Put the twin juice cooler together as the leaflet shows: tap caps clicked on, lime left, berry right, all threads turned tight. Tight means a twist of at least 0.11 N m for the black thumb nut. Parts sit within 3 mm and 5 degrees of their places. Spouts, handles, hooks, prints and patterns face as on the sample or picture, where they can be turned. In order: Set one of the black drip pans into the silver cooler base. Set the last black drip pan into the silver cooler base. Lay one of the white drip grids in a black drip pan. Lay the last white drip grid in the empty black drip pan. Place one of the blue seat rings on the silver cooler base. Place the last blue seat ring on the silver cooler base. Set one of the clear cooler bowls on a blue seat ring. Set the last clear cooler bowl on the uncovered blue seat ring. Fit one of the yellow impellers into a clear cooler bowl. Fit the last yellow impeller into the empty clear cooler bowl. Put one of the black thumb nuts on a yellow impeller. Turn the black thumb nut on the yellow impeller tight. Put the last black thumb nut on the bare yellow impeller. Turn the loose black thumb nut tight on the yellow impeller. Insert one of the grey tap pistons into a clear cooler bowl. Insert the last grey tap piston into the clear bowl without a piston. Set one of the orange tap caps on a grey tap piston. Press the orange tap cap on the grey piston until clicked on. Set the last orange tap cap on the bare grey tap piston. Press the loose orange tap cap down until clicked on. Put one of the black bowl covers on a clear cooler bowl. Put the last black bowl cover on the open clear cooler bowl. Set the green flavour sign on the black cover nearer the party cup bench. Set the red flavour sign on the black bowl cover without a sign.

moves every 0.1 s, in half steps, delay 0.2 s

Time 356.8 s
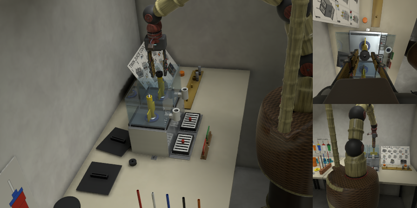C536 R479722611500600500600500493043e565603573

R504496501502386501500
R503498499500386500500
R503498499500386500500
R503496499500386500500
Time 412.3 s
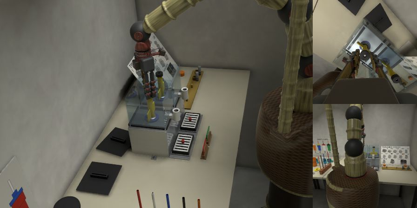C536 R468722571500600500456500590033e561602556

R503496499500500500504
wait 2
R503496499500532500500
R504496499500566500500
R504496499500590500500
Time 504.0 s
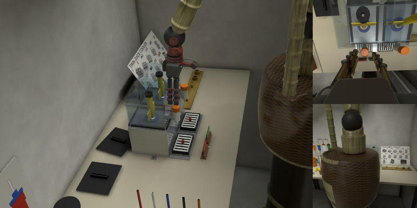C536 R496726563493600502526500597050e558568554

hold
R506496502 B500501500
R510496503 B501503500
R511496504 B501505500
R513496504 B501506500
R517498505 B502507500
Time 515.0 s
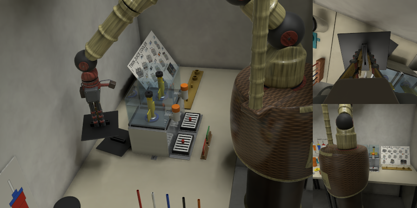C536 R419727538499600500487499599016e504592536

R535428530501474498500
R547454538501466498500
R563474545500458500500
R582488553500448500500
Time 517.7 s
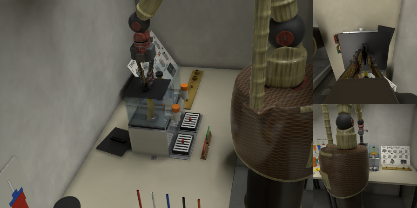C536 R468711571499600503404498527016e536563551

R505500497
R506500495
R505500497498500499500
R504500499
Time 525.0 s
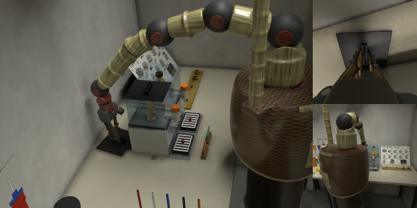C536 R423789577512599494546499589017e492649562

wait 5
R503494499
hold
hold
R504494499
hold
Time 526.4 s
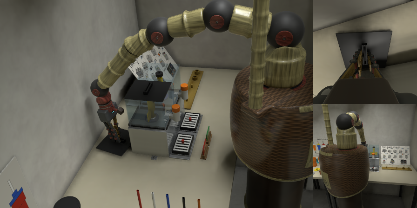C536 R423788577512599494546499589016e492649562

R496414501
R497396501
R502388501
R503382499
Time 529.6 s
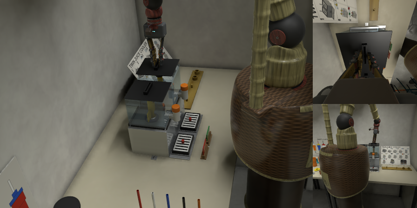C536 R479709611497599487597499474016e542567576

hold
hold
hold
hold
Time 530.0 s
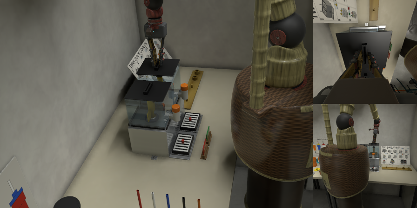C536 R479709611497599487597499475016e542567576

R503498499
hold
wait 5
R504500501499502502500
R502504501499502504500
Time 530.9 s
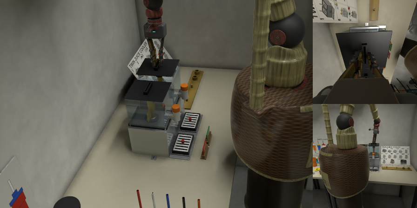C536 R479710611497599487597499475016e542567576

R504506499497500503500
R504504499497500503500
R504504499
R504504499
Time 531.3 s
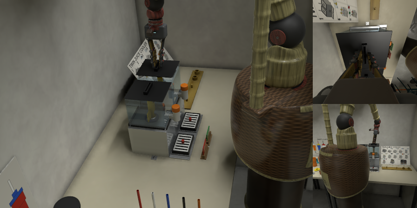C536 R479711611495599485597501474016e542568576

R504504499
R506500502
R506498502
R506498502503500499500
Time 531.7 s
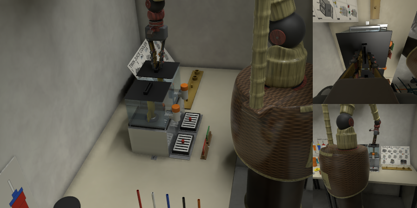C536 R479713611495599485596501474016e541568577

R504500499
R503502499503500499500
R503502499501500496500
R503502499
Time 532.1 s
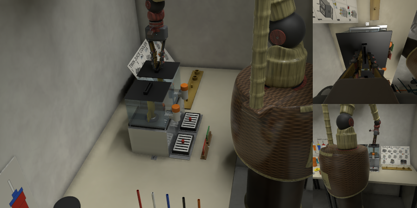C536 R479713612496599486596501474016e541569577

R503500499
R503500499
hold
hold
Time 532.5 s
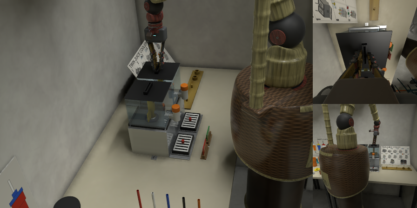C536 R479714611497599487596499474016e540569577

hold
hold
R503498499500500500510
R503498499500500500508
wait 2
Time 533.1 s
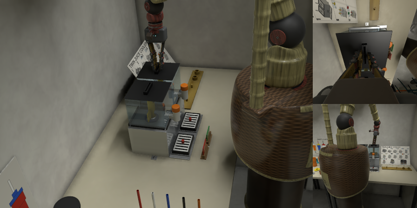C536 R479714611497599487596500474016e540569577

hold
hold
hold
hold
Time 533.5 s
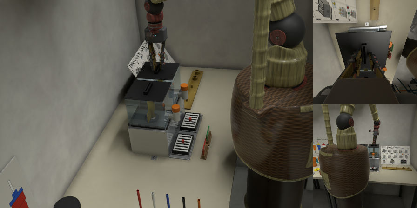C536 R479714611497599487596499474024e540569577

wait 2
R509498499
R513498498
R511498497
hold
R502498501
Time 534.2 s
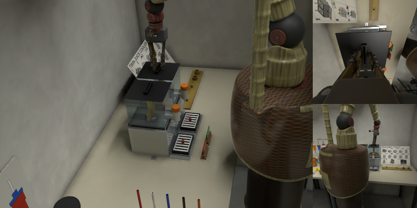C536 R480714611497599487596499474024e540569577

R497496501
hold
hold
hold
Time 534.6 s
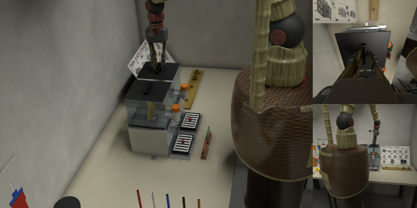C536 R480714611497599487596499474024e540569577

hold
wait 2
R504498499
hold
R504496499
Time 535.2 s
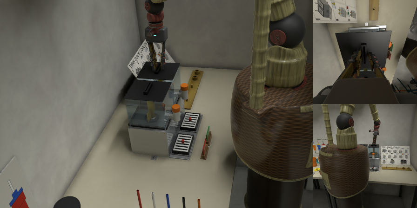C536 R480714611497599487596499474024e540569577

hold
hold
R504486499
R504472499
R503456499
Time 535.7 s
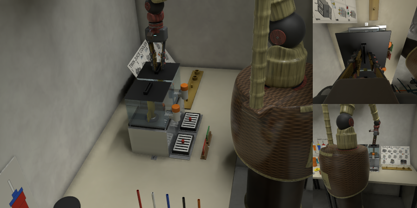C536 R480714611497599487596499474024e540569577

R504450499
R504456499
R502470501
R502484501
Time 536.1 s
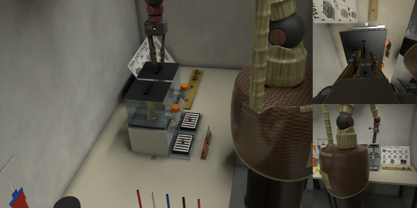C536 R480705611497599487596500474024e544565574

hold
hold
hold
hold
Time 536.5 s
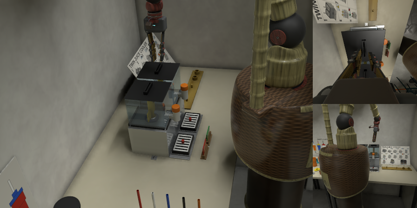C536 R480702611497599487596499474024e545563574

B495496500
B486489500
R509496499 B477481500
B469474499
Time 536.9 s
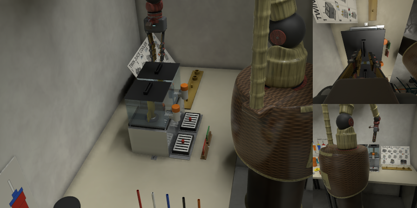C536 R480703610498599487597499474024e546563573

B463469500
B459465501
B458464501
B459465501
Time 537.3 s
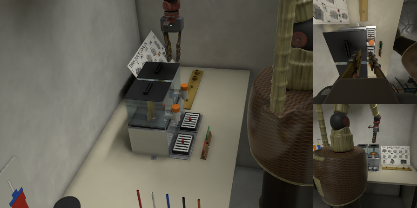C536 R501702606497599487596500473024e564562570

B461467501
B465471500
B472477500
B480484500
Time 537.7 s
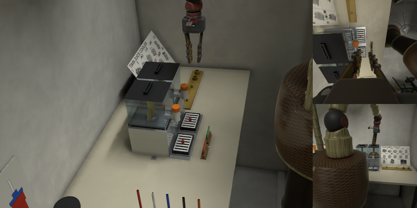C536 R522702600497599486597499474024e584563562

R502500507500500500500 B489492500
hold
R499500502
hold
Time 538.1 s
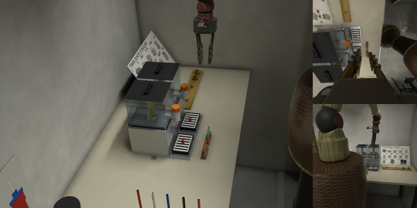C536 R532702597497599487597500474024e595564559

hold
hold
hold
hold
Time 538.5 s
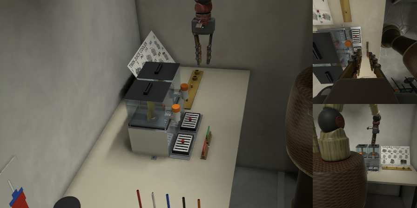C536 R531703597497599487597499474024e596563559

hold
hold
R503500499500500500526
R504512493
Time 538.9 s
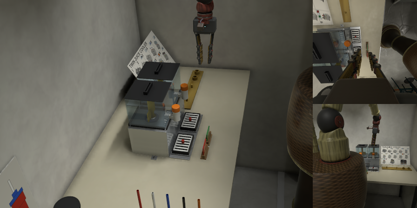C536 R531703597497599487597499474024e596563559

R505530485502500501500
R504558474504500499500
R503584465504500499500
R501604458506500500500
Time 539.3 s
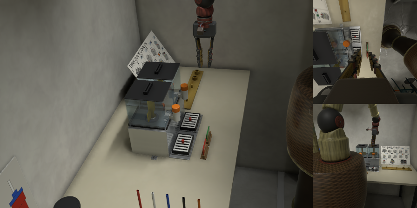C536 R531708595497599488596500474024e594564559

R501612456506500500500
R504614455506500500500
R504614455508500500500
R504614455508500500500
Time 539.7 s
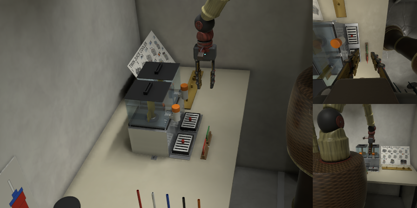C536 R531728587499600491597499474041e585574560

R502614454506500500500
R501608456506500500500
R502596461506500500500
R501572471
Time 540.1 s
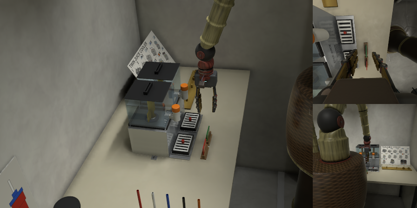C536 R530757577500600497597499474050e572591559

R502548480504500501500
R504526489
R504510495
R503502499
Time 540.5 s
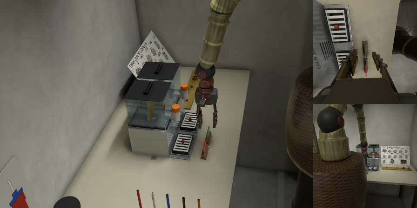C536 R530772571501600500597499474050e564604556

R503498499
hold
hold
hold
hold
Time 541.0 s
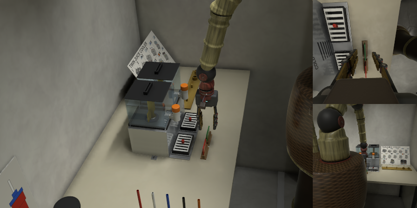C536 R530773570500600500597500474050e564605556

hold
R504508499499502502468
R504520499
R504532499
R503536499
R503530499
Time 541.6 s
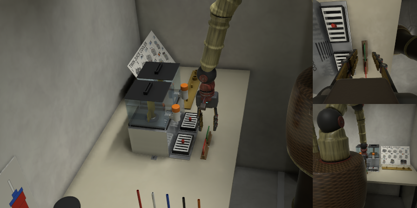C536 R530776570500600500596500473050e563608557

R504518499
R504506501
R504500499
hold
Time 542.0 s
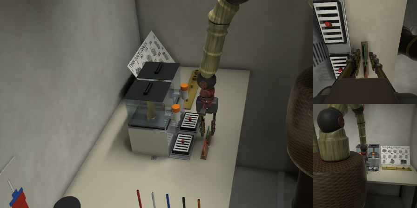C536 R530783570500600500596500473026e561614557

R503496499500500500482
hold
hold
hold
